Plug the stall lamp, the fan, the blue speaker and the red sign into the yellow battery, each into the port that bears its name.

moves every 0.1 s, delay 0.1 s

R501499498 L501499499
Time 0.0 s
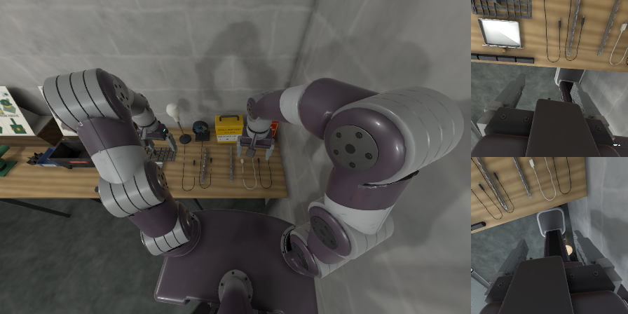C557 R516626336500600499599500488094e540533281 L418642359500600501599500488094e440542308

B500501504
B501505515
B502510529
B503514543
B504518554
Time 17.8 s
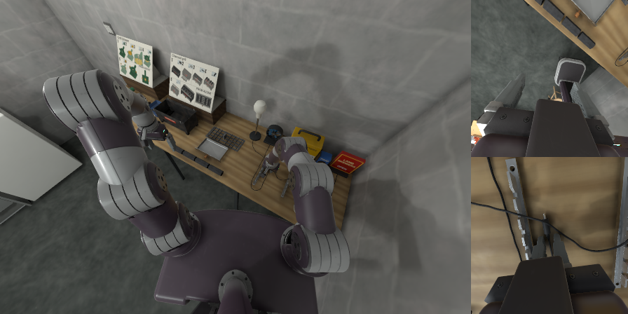C557 R556732377511597521589500454019e550614333 L418642359500600501599500488094e440542308

R507500512509500496500
R506500510509500496500
R505500506506500497500
hold
R501500502501500499500
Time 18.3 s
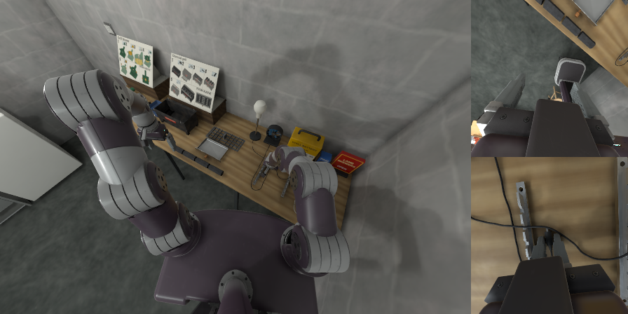C556 R558732383516593532589500454019e550619327 L418642359500600501599500488094e440542309

R501501501501500499481
hold
hold
hold
hold
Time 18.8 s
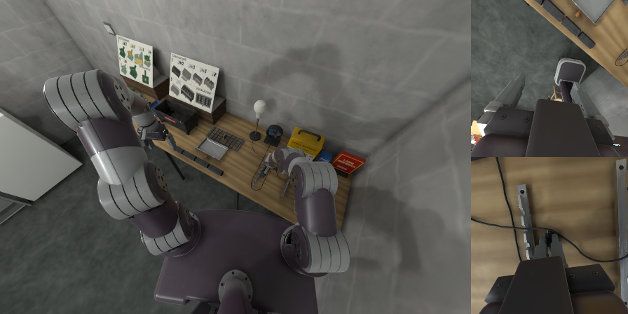C557 R558732383517593534589500454011e549620326 L418642359500600501599500488094e440542308

hold
R497495493
R493486487
R487472484
R483460483
R481453483e488451492 Le500501501
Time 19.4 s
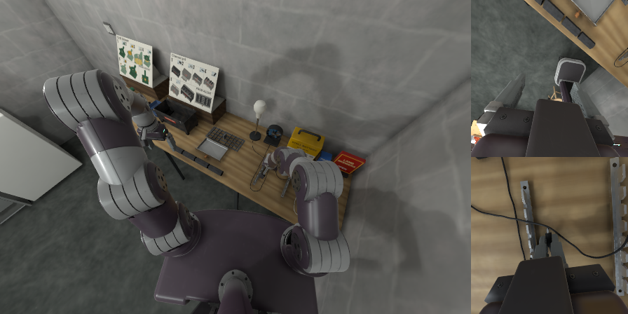C557 R554723378517592534589500454011e546609319 L418642359500600500599500488094e440542307

R481451483499501501500
R481450484
R481449485
R484448487
R488446490
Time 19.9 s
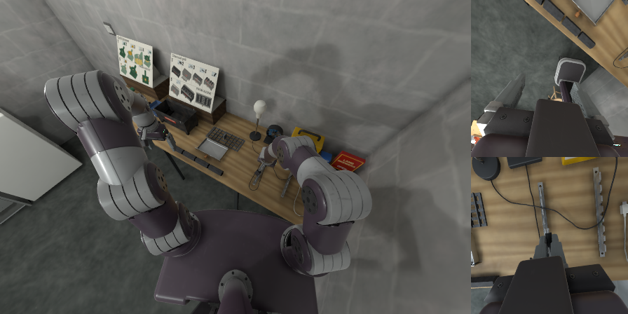C557 R545699371517592534589501454011e541588314 L418642359500600500599500488094e440542308

R494445495
R499445500
R504446505
R510447510
R516448514
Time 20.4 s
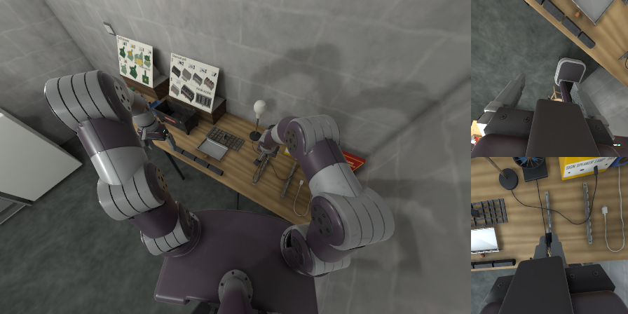C557 R542670371517592534589501454011e541563308 L418642359500600501599500488094e440542308

R521451518
R527455520
R533461520
R542474517500501499500
R549490512
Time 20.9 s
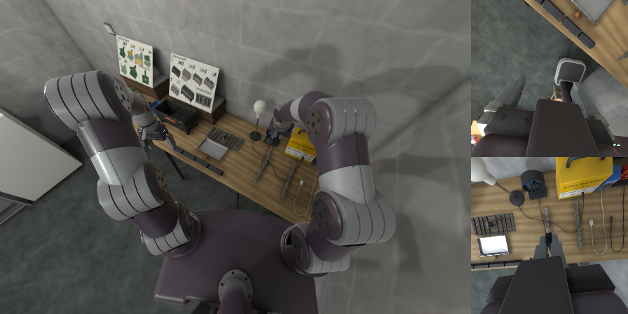C557 R554646381516593533589501454011e548551305 L418642359500600501599500488094e440542308

R550509505
R547524499
R544534495
R541538493
R538540492
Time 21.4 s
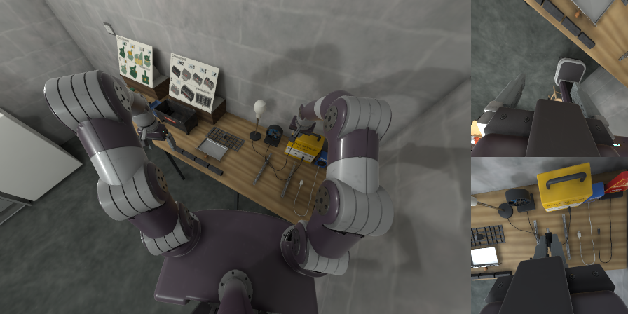C557 R581655383517593533588500453011e562558312 L418642359500600501599500488094e440542308

R535542491
R533544492
R531546493
R528547493
R526549493
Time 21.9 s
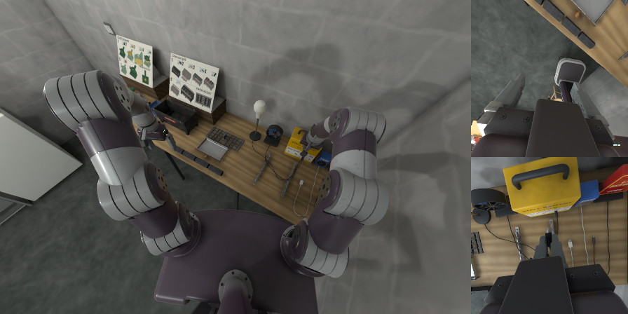C557 R598678380517593533588500453011e574574319 L418642359500600501599500488094e440542308

R523551493
R520551494
R520551496
R519549498
R517542502
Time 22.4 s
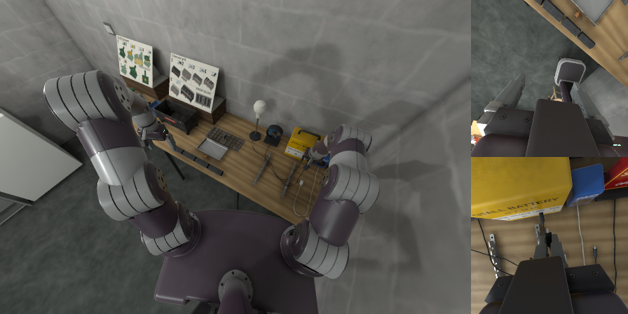C557 R609703378517593533588500453011e582592324 L418642359500600501599500488094e440542308

R515533507
R511525510
R508518510
R504508506
hold
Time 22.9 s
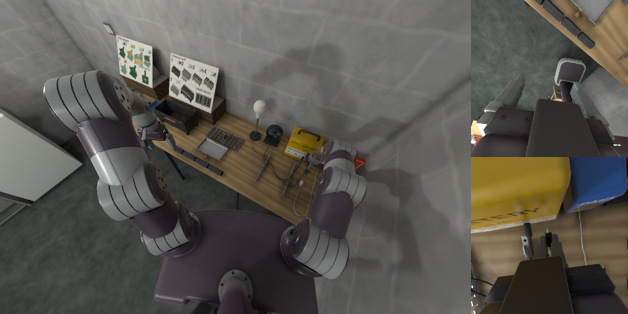C557 R617720382518593533588500453011e586611326 L418642359500600501599500488094e439542307

R499499499
hold
R499500499
hold
hold
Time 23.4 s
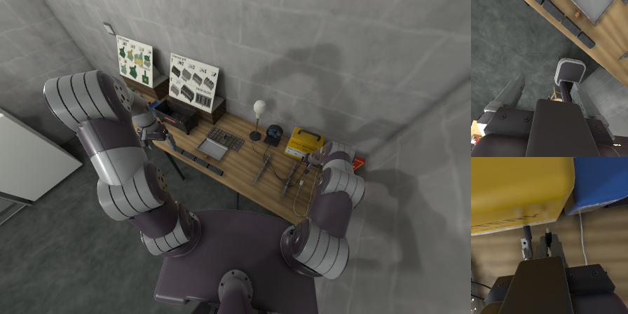C557 R617721383518593533588500453011e586613326 L418642359500600501599500488094e440542308

hold
R501498502499501500500
R503498505
R504498507
R504499507500500501500
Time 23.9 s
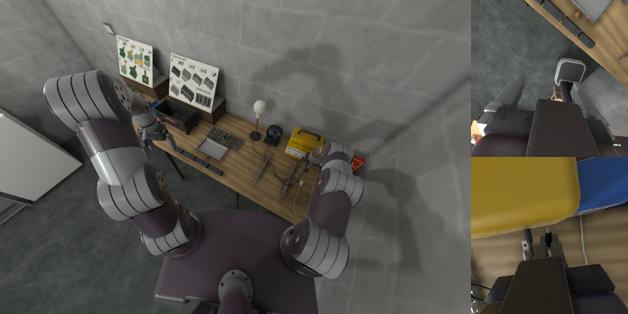C557 R618721385518593532588500452011e586614326 L418642359500600501599500488094e440542308

R505498508
R505499508
R506499509501500499500
R506498510
hold
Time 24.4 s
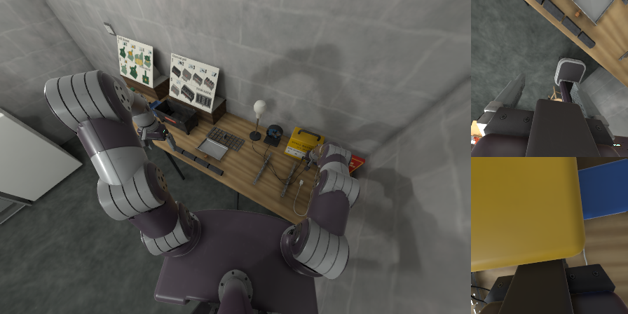C556 R619721388516594530588500452011e587618328 L418642359500600501599500488094e440542309

hold
R503498503
R500498498
R499498497
hold
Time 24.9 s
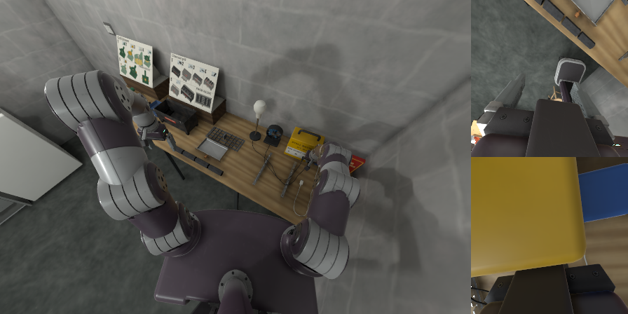C557 R619721388517593532588500452011e587617326 L418642359500600500599500488094e439543308

hold
R499498497500500500512
hold
hold
hold
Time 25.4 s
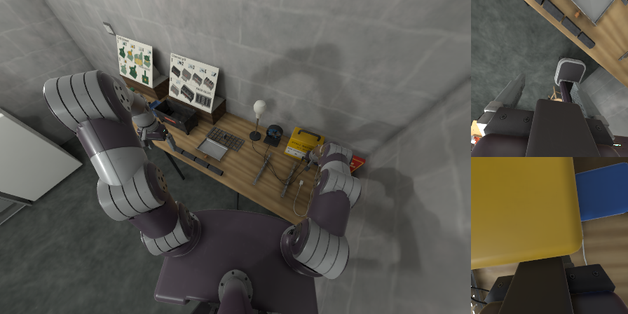C557 R619721387517593532588500452023e587616326 L418642359500600501599500488094e440542307

hold
hold
R498493496
R496485492500500500503
R492480483
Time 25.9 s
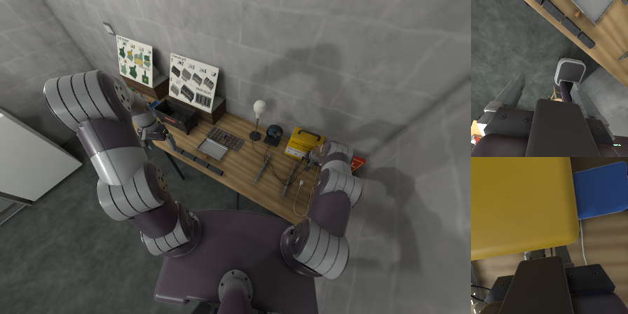C557 R618718386517593532588500452025e586612326 L418642359500600501599500488094e439542307

R487481473500500500509
R483488465500499500500
R481496460500499500505e493482482 Le500501501
R481504459e486498470 Le500501502
R482509459e482510462 Le500500502
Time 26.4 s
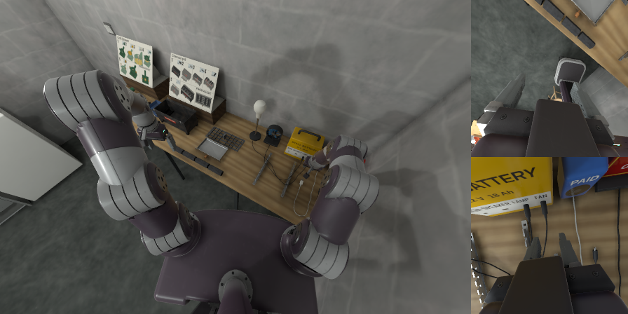C557 R609713368518593533588500453039e582599318 L418642359500600500599500488094e439542308

R483513461500499501500e482516461 Le500499501
R484517465e483520464 Le500500502
R487518472e487519473 Le499500501
R491515480500499500500e491514483
R495509488
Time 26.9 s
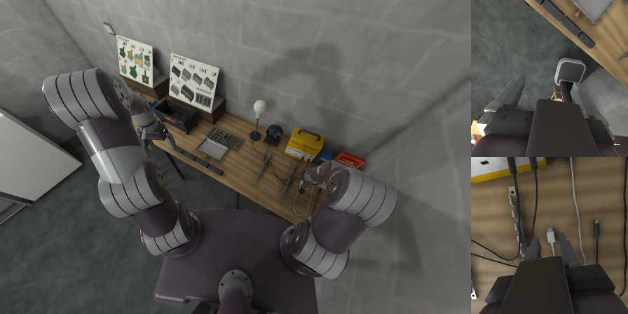C557 R603720353517593533589500454039e575607303 L418642359500600501599500488094e440542308

hold
hold
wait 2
R501508502500501500494
R503516504500501500491
R503519504
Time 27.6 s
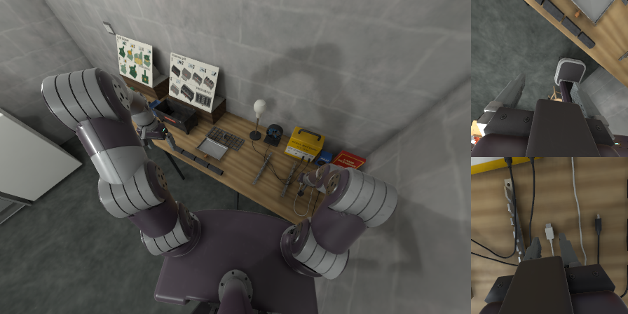C557 R602723352517593533589500453037e575609302 L418641359500600501599500488094e440542308

R502517503501500500494
R501512501
R500505499
hold
hold
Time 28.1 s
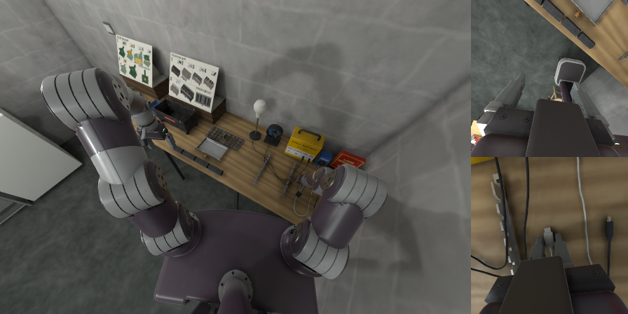C557 R603731353517593533588500453024e575618303 L418641359500600501599500488094e440541308

R500500499
R500500499500500500476
hold
hold
hold
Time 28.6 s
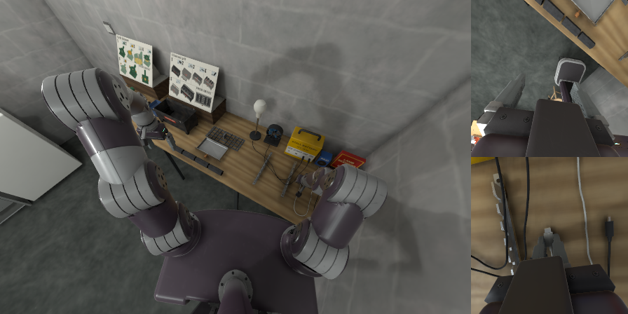C557 R603731353517593533588500453017e575618303 L418641359500600501599500488094e440542308

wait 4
R500500499
hold
hold
R499492500499500501500
R498483502499499503500
R498470506499499504500
R496462510498499505500
R492463520498499505500
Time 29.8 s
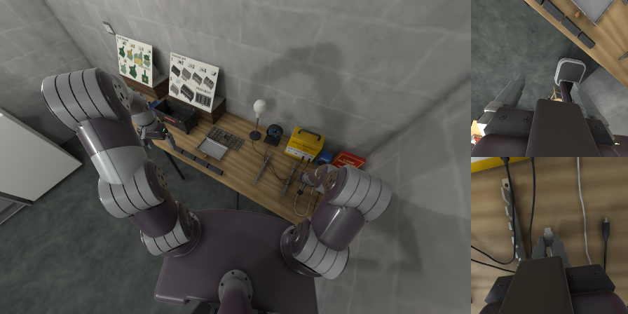C557 R602724355514593533589503454017e575611303 L418641359500600501599500488094e439542308

R489469532498499504500
R487483542499500501500
R487495547501501498500e491505530 Le500499500
R490503548503502495500e487519524 Le500498500
R494506546503502494500
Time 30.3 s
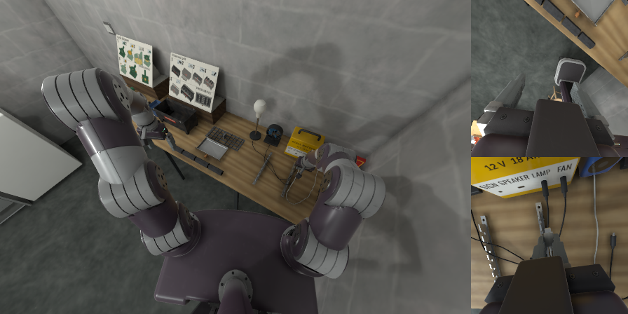C557 R596712375512595530589504454017e573604318 L418641359500600501599500488094e440541308

R498510538503502495500
R502512529
R504513521
R505511515
R503506507
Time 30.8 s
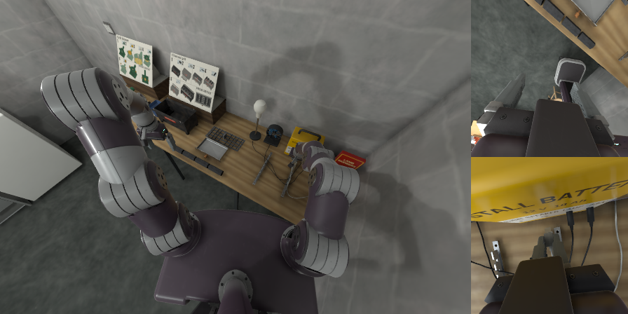C557 R596719392518593532588500452017e571619325 L418642359500600501599500488094e440541308

hold
hold
hold
hold
hold
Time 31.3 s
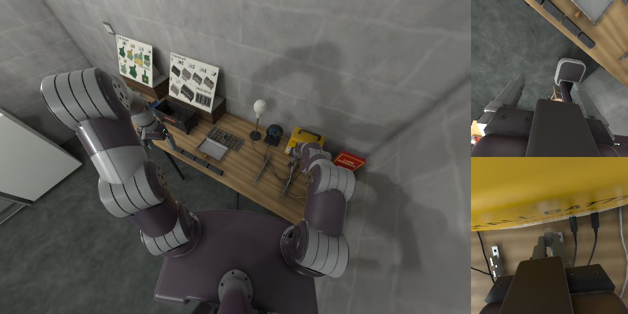C557 R597720394518593533588500452017e571620325 L418642359500600501599500488094e440541308

R502499503
R504498507500499499500
R505497508501499499500
R505498507
R505499507
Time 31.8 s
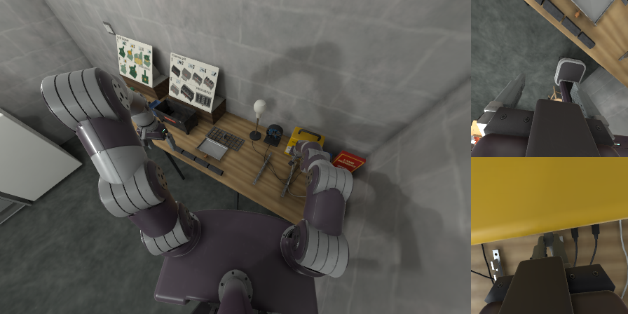C557 R598720397518593533588500453017e572622326 L418642359500600501599500488094e440541308

R505498508
R506499510
R507499511
hold
hold
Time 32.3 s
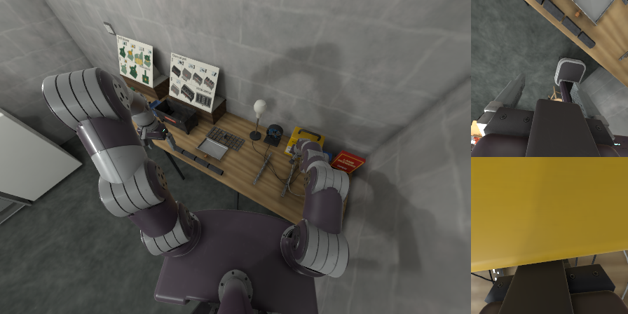C556 R600720399517593532588500453017e573625328 L419642359500600501599500488094e440542309

R502499503
R500499499
R500498498
hold
hold
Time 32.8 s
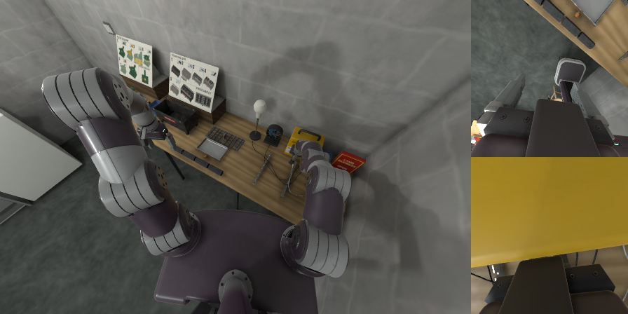C557 R599720398518593533588500453017e572623326 L418642359500600500599500488094e439541307

R500498498500500500511
hold
hold
R500499499
hold
hold
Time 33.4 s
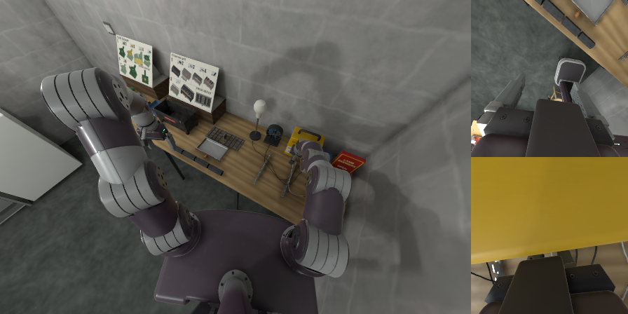C557 R599720398518593533588500453028e572623327 L418642359500600501599500488094e440541308

R499492496
R499485490
R503481479500501499500
R509481468500501499503
R516488460499501499500
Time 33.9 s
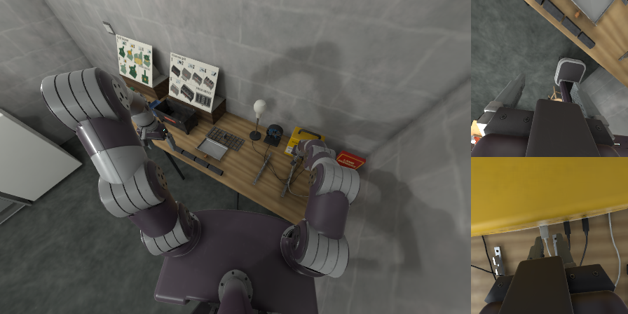C557 R601713390519592534588499452031e573612323 L418642359500600500599500488094e440541308

R522496455498502499500
R524501454
R525502454499502499500
R525503454
R523505454499501500503
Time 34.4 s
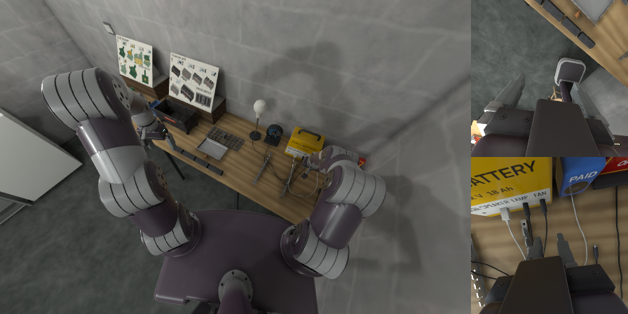C557 R613713366522592532586497450031e581603313 L418642359500600500599500488094e439541308

R521508458499501501500
R520509463
R519510465500500501500
R519513464501501501500
R517513467501501501500
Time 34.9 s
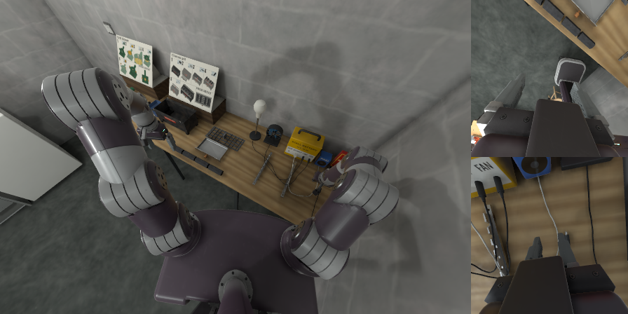C557 R623718346520593532586499449034e595600309 L418642359500600501599500488094e439542308

R512510475500500501500
R507506485
R503503494
hold
hold
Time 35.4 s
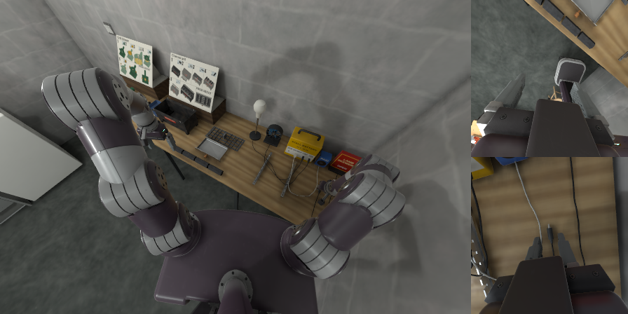C557 R627722339519593532586500449034e600602306 L418642359500600501599500488094e439542308

hold
hold
hold
R502507501500501500494
R503515503500501500490
R503518503
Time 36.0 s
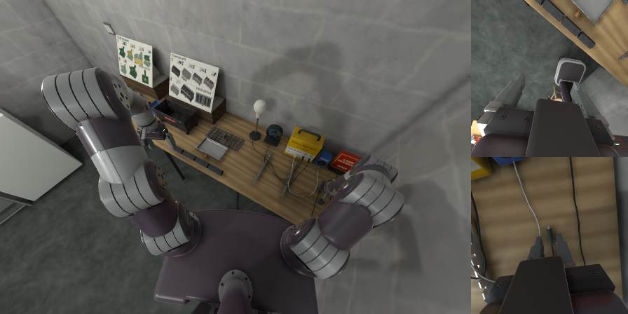C557 R628724340520593532586500448024e601603306 L418642359500600501599500488094e439541308

R502517501500500500494
R501512500
R500505500
R499501499
hold
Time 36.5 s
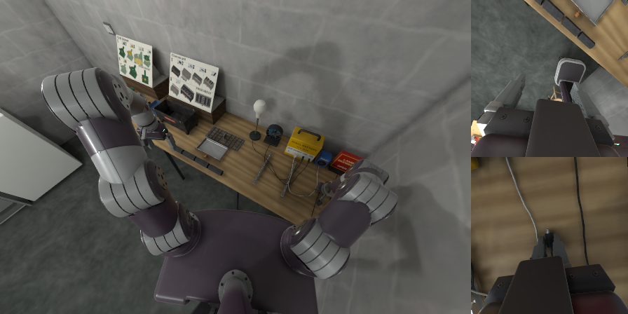C557 R629731341519593532586500448018e601611307 L418641359500600501599500488094e439541308

hold
R500500499500500500482
hold
hold
hold
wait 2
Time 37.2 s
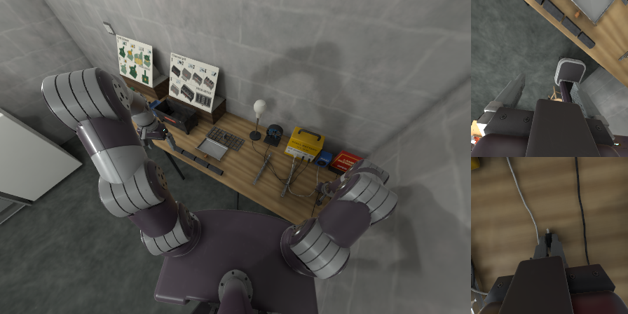C557 R629731341519593532586500448012e602611307 L418642359500600501599500488094e440542308

hold
hold
R498490502
R495480505
R490466509
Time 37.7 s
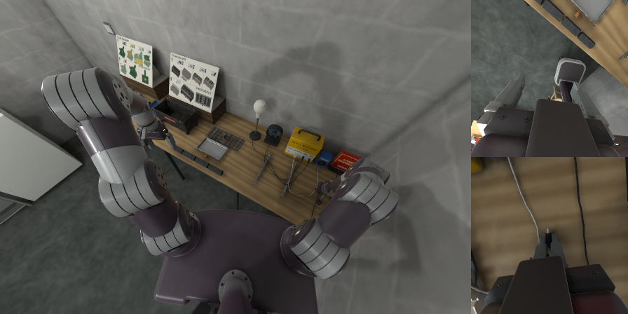C557 R628727342520593532585500448011e600608307 L418641359500600501599500488094e439542308

R485458514500499500500
R478459523
R471468531500498501500
R465482537
R462494541
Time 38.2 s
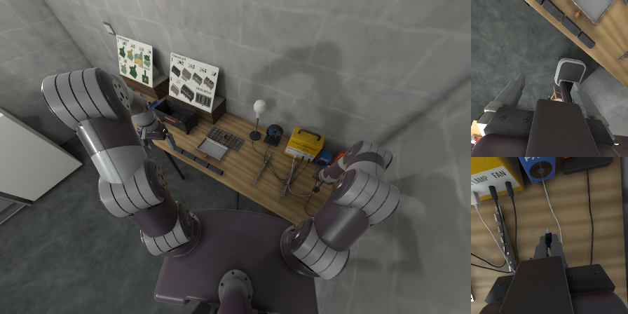C557 R618710354519593532586500450011e592593312 L418642359500600501599500488094e440541308

R462500541501499500500e461519503 Le500499500
R462500538501498500500e464523500 Le500498501
R462499538
R462500540
R464503542501498500500
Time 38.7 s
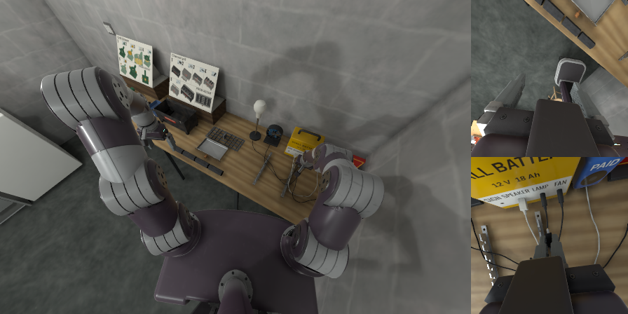C557 R596711378519593532587499451011e570603317 L418642359500600501599500488094e440541308

R467506544
R476510539
R487514533
R496516525
R502516518
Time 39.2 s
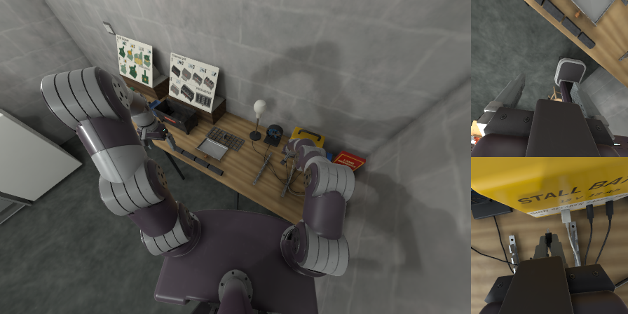C557 R585716396518593532588500452011e564615325 L418642359500600501599500488094e440541308

R504510509
hold
R501499500
hold
hold
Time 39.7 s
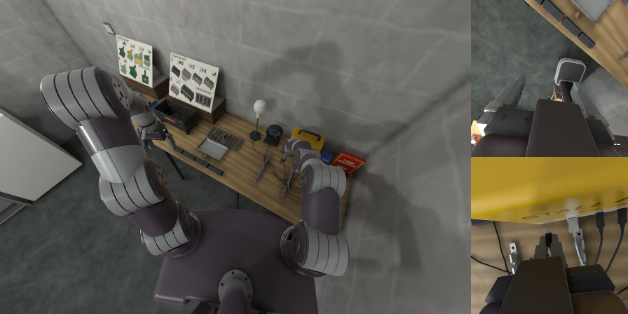C557 R586720399518593533588500452011e564623327 L418642359500600501599500488094e440541308

hold
hold
hold
R501498499
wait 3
R502499502500499501500
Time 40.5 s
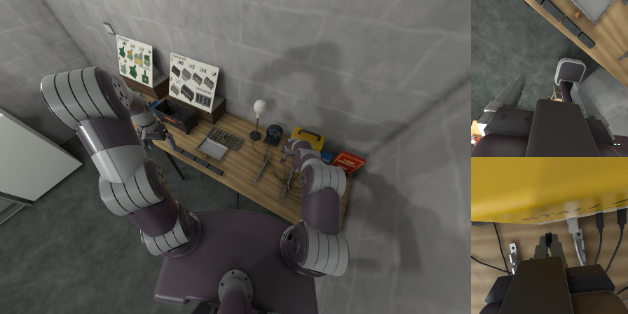C557 R586720400518593533588500452011e565623327 L418642359500600501599500488094e440541308

R503499505
R504500506500499501500
R505500506
R505499506
R505498507
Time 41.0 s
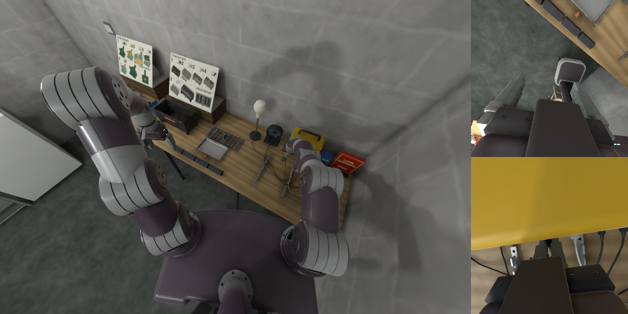C557 R587720402516593533589501454012e566625328 L418642359500600501599500488094e440541308

R506498509
R506498510
hold
hold
R502498501
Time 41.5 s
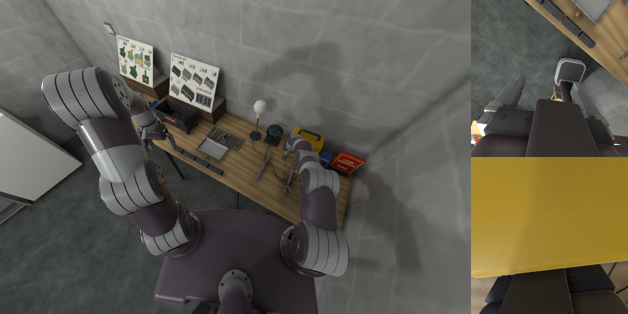C557 R589720405516594531589501454011e567629330 L419642359500600501599500488094e440541309

R500498497
R499498496
hold
hold
hold
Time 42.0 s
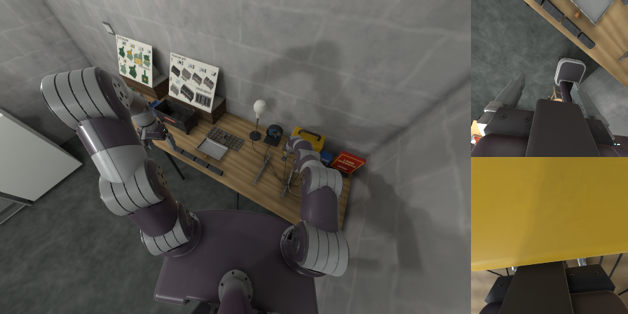C557 R588720403516593533589501454011e566626328 L418642359500600500599500488094e439541307

R499498497500500500512
hold
hold
R500498498
hold
